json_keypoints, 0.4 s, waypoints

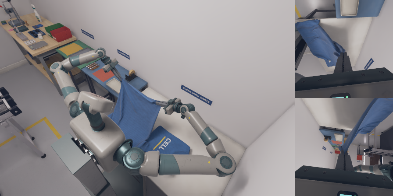R 504 -42 395, 3 88 -47, -100 4 -1, 3. L 503 361 392, 19 -51 -84, 98 12 14, 3. Base. Camera -111 -485 1276, 50 45 -74, 67 -75 0
{"right": {"points": [500.1, -147.7, 452.1, 515.6, -42.4, 395.6, 492.9, -41.6, 395.4]}, "left": {"points": [480.4, 422.7, 492.4, 513.9, 362.7, 393.3, 491.7, 359.9, 390.0]}, "base": [0.0, 0.0, 0.000]}

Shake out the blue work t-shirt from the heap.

{"right": {"points": [542.8, -147.5, 394.9, 562.3, -44.6, 335.4, 542.6, -41.7, 337.3]}, "left": {"points": [524.0, 419.1, 436.2, 560.8, 363.7, 335.8, 541.4, 361.2, 332.0]}, "base": [0.1, 0.0, 0.000]}
